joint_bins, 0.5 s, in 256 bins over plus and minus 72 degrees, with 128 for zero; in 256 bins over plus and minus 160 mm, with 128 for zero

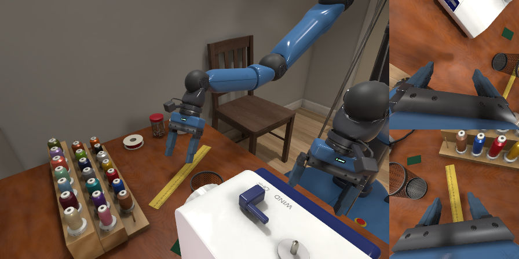R joints 1 52 49 16 -69 152, 822 -175 827, 52 25 -82, 43 -90 0, 63. L joints -6 35 90 0 -104 -140, 674 156 846, 34 -4 -94, 52 -83 23, 94. Torso joints 520. Camera 1064 313 1251, -45 -72 -53, -83 55 -6

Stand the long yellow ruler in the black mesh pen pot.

127 131 108 130 145 124 171 128 128 128 128 128 128 255 128
